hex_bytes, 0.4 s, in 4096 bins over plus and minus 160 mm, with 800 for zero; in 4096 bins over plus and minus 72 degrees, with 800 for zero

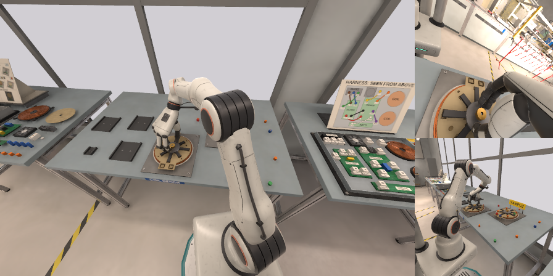R -188 569 485, -1 100 1, -53 0 -85, 44, tips 21 34 177, 34 99 178, 9 99 178, -14 57 93, -31 56 85. Base. Head -8 47. Camera 630, 0 73 68, 100 0 0

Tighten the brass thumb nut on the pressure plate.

800800800800800800BF97FF83F8008007C08008007B7800800800800800800800800800800800800
